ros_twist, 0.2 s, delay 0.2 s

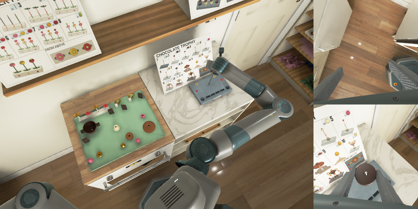R 212 -819 1084, 13 -58 -81, -98 -21 0, 56. L 560 554 1072, 0 0 -100, 0 -100 0, 128. Base. Camera 119 9 2063, 25 -38 -89, -85 -52 -2

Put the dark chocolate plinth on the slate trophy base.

right_twist: {linear: {x: 0.001, y: 0.001, z: -0.145}, angular: {x: 0.00, y: 0.00, z: 0.00}}
right_gripper: {position: 0.049}
left_twist: {linear: {x: 0.000, y: 0.000, z: 0.000}, angular: {x: 0.00, y: 0.00, z: 0.00}}
left_gripper: {position: 0.128}
cmd_vel: {linear: {x: 0.000, y: 0.000}, angular: {z: 0.00}}
